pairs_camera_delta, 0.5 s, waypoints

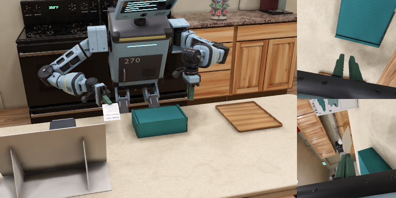R -190 23 1633, 52 45 -73, -1 85 52, 0. L 206 -9 1630, 4 92 38, -22 -36 91, 14. Base. Camera 1559, -3 -91 -40

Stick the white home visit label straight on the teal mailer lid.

R: position x=+158 y=-13 z=+38 rotation rx=+0.0 ry=-0.2 rz=+0.0 grip=+1 | L: position x=+0 y=+0 z=+0 | base forward=+0 left=+0 turn_left=+0.0
